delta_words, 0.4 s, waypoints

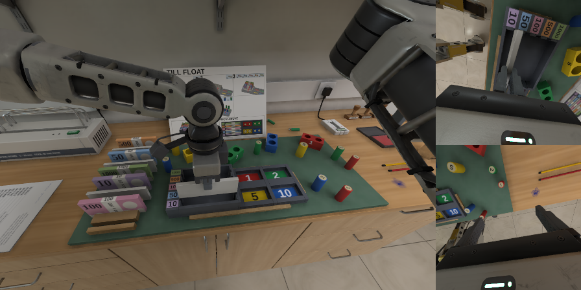R 477 214 323, 0 100 0, 99 0 13, 110. L -25 318 233, 0 100 0, -12 0 99, 8. Base. Camera 435, 0 65 76, 100 0 0

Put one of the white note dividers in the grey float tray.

R right 0 L down 18 tipaway 0 close 7 B499500500
